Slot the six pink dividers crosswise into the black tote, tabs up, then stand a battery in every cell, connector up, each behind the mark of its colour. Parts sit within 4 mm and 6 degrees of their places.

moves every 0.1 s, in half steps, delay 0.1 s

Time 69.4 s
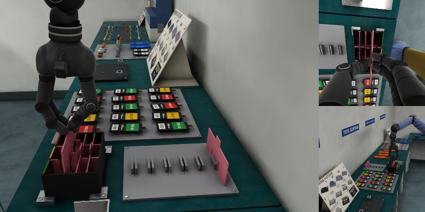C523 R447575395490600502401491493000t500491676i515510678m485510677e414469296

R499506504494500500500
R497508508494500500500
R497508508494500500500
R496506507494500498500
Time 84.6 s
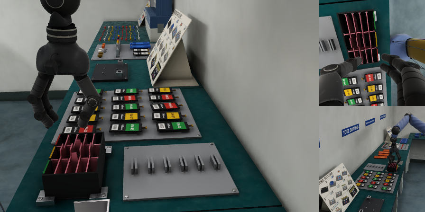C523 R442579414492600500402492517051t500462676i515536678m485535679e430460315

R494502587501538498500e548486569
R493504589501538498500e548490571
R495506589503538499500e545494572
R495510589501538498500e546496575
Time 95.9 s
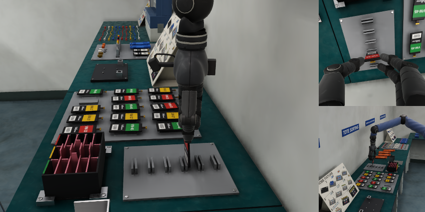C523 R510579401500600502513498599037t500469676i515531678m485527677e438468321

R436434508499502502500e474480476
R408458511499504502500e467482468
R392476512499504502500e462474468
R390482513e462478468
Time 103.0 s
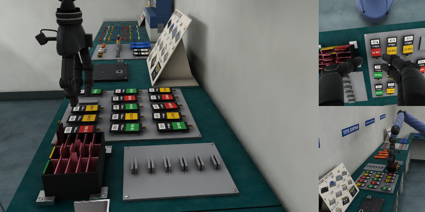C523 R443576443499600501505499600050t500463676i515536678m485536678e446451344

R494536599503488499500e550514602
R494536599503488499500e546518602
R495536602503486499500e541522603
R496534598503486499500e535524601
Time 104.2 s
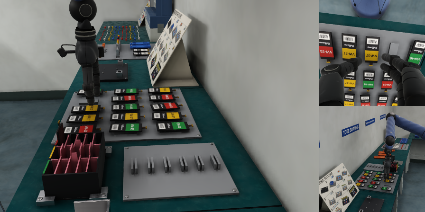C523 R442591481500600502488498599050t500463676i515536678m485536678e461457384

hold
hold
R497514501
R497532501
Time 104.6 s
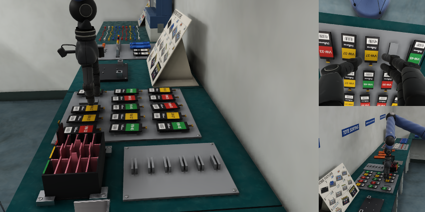C523 R442591481500600502488498599050t500463676i515536678m485536678e461458384

R497542501
R497538501
R497526501e506516508
R497512501e502506505
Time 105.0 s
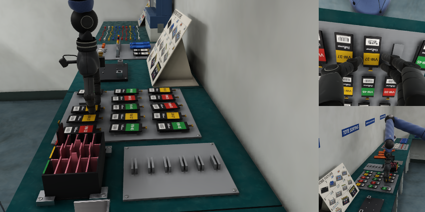C523 R442600481499600502488498599050t500463676i515536678m485536678e464464386

R497502501e501504498
Re501508496
R498498499
hold
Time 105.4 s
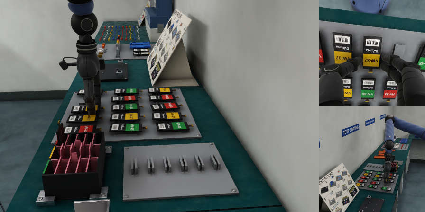C523 R442601481500600502488498599050t500463676i515536678m485536678e464464387

hold
hold
R497500501
Rt500499501
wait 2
Rt500505500i500495500m500494500
hold
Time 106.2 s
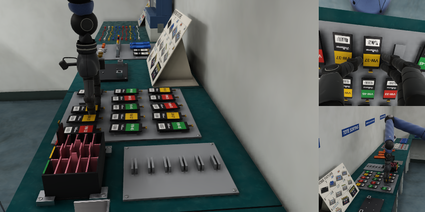C523 R442601481500600502488498599049t500463677i515535678m485535678e464464387

Rt500505500i500495500m500494500
Rt500501500i500495500m500499500
R497502501500500500500t500503499i500498499m500498499
Rt500507498i500496498m500495498
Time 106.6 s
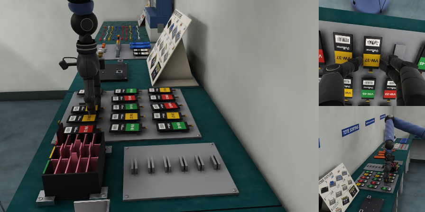C523 R442601481500600501488499599043t500465677i515531678m485531678e464464387

Rt500511497i500494498m500492498
Ri500493498
R500480500
R506444496
R525430477i500493499
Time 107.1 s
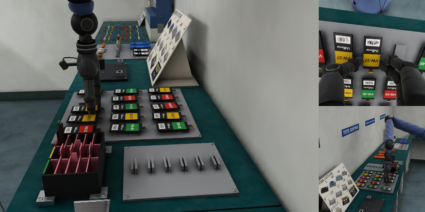C523 R442598481500600501488499599041t500467676i515531678m485530678e462461385

R555450451500502500500e478474423
R576478433e481494413
R587492426e483506414
R587498426e483512420
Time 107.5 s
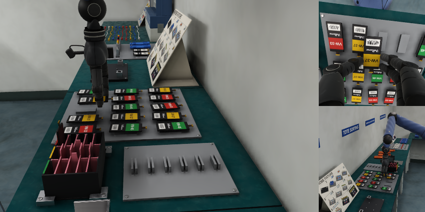C523 R454590470499600502488498599041t500467676i515531678m485530678e458458368

R584500427e483512427
R582498427e483512433
R584496427499502497500e483512439
R585498425e483512445
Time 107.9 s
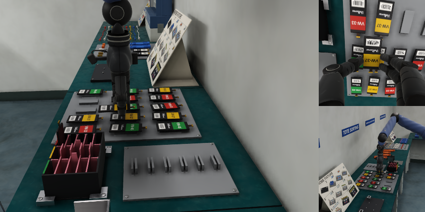C523 R470590455499600502488498599041t500467676i515531678m485530678e455459356

R585500425e483512450
R585500425e485512457
R584498427e488518460
R584496427e494540456
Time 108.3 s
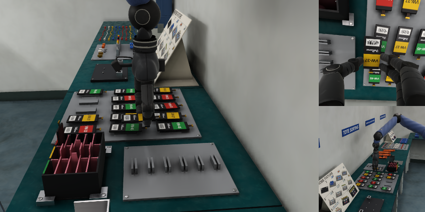C523 R489591439499600502489498599041t500467676i515531678m485530678e451461345

R584498427499502497500e496544461
R583500425e496528475
R584498427e496512486
R583496429e500510494
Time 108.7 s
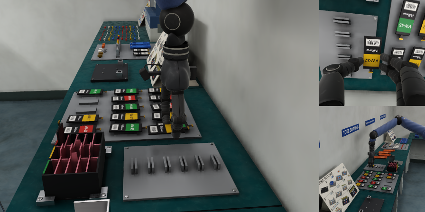C523 R507591423499600502490498599041t500467676i515531678m485530678e449468337

R584498427e504512499
R573512434499502497500e508518503
R555536449e513534505
R533542471e515548501
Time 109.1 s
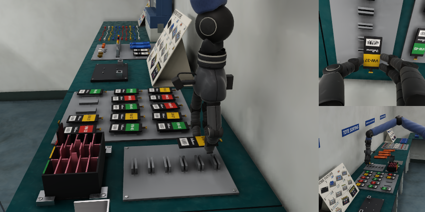C523 R526593406499600502491498600041t500467676i515531678m485530678e449471336

R512526489e511544498
R500508500t500505499i500496499m500496499e507526498
Rt500501500i500499500m500499500e506514502
R495496502498500499500t500498500i500502500m500502500
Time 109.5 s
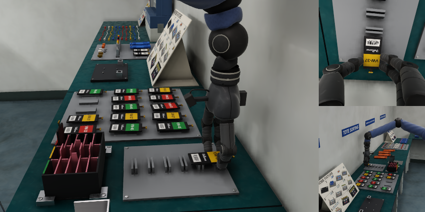C523 R529599403500600502491498600042t500466676i515531678m485531678e450476335

Rt500497500i500503500m500503500
Rt500497500i500503500m500503500
Ri500503500m500503500
Rm500503500
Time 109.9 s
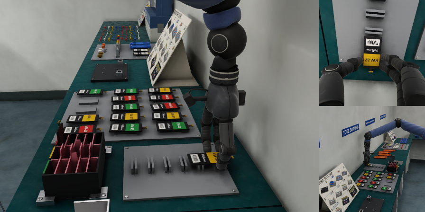C523 R529599403500600501491499600048t500463676i515534678m485534678e450476335

Ri500502500
R504498501500508500500
R516500501500520500500
R527502501500528500500
R529500501500530500500
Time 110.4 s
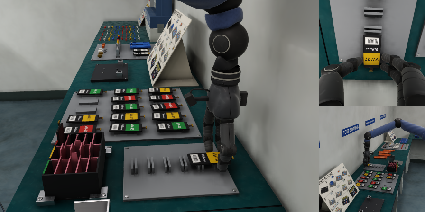C523 R531599403500600501500499600051t500463676i515536678m485536678e452478337

R521500501500524500500
R508498501500512500500
hold
hold
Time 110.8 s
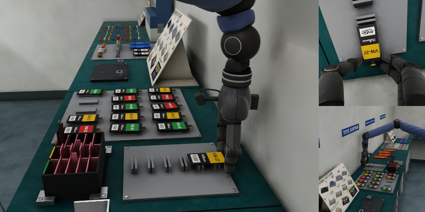C523 R536600403499600502514499599051t500462676i515536678m485536678e453479338

hold
hold
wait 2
R497498501501500498500
Rt500504500i500495500m500496500
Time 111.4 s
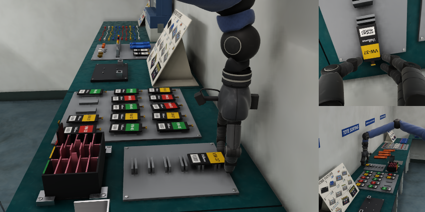C523 R535600403500600502514499599051t500462676i515536678m485536678e453479338

Rt500505500m500495500
Rt500505500i500495500m500495500
Rt500505500i500496500m500495500
Rt500502499i500498499m500499499
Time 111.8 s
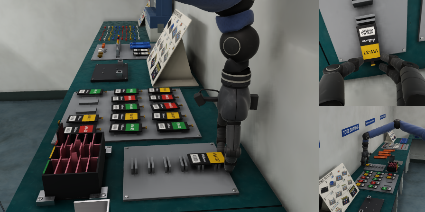C523 R535600403500600502514498599042t500467677i515532678m485531678e453479338

Rt500504499i500495499m500497499
R497494501
R493476502t500505499i500494499
R485456501m500498500
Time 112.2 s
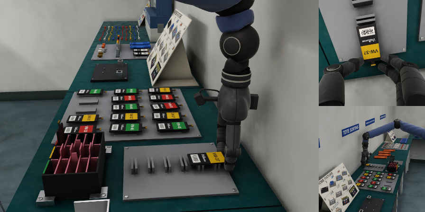C523 R535598403500600502514498599039t500468676i515531678m485528677e452479337

R467440497
R449434495e474468470
R439436494t500505499i500493499m500499500
R430446495
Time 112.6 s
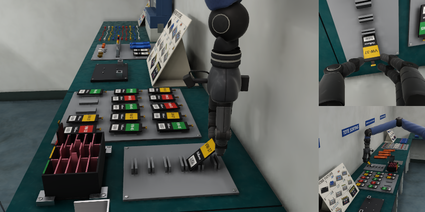C523 R528587403501600502514498599038t500469676i515531678m485527677e448474332

R432462494
R439476494
R444486496
R448484497e481498475
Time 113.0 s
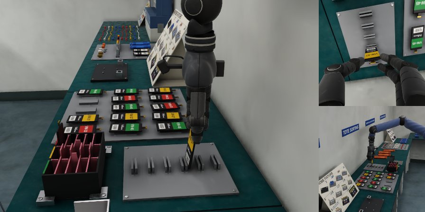C523 R513580401501600502514498599037t500469676i515531679m485526677e440471322

R458458498e480476485
R466432499e477450494
R446434496500502506500e472454488
R416452492499502510500e469472474
